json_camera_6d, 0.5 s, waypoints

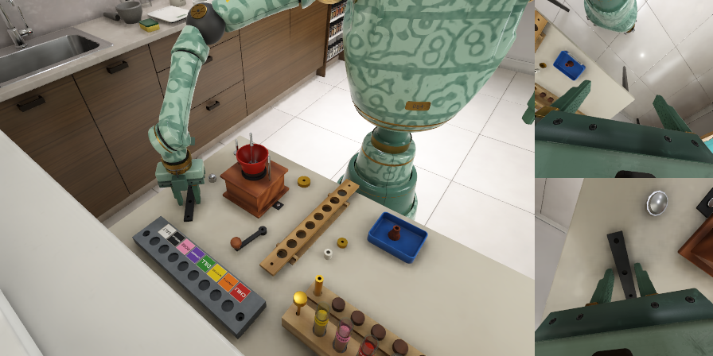R -210 57 874, 4 72 69, 100 -9 4, 36. L 533 -108 580, 5 72 69, 99 6 -12, 110. Base. Camera 654, -4 -72 -70
{"right": {"position": [-0.210, 0.057, 0.874], "rotation": [-0.085, -0.688, 0.721, 0.996, -0.087, 0.035], "gripper": 0.036}, "left": {"position": [0.533, -0.108, 0.580], "rotation": [0.128, -0.694, 0.709, 0.991, 0.057, -0.123], "gripper": 0.110}, "base": [0.000, 0.000, 0.000]}

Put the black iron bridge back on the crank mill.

{"right": {"position": [-0.210, 0.058, 0.874], "rotation": [-0.085, -0.688, 0.721, 0.996, -0.086, 0.035], "gripper": 0.000}, "left": {"position": [0.532, -0.108, 0.580], "rotation": [0.128, -0.694, 0.709, 0.991, 0.057, -0.123], "gripper": 0.110}, "base": [0.000, 0.000, 0.000]}
